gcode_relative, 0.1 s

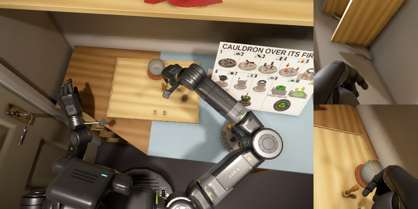R 544 -200 112, 2 -3 -100, 78 63 0, 14, tips 15 27 124, 15 67 126, 6 44 74, -10 40 67, -22 39 59. L 522 213 153, 93 26 -25, -23 -9 -97, 22, tips 15 -21 124, 15 -72 125, 7 -43 74, -10 -40 66, -22 -39 60. Base. Camera 120 -179 927, 37 4 -93, 1 -100 -4

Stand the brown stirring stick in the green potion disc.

T1 G91 G1 X5.4 Y8.7 Z-2.2 A0.3 B0.4 C-0.4 S13.4
T2 G91 G1 X-0.3 Y0.4 Z0.1 A0.0 B0.0 C0.0 S22.4
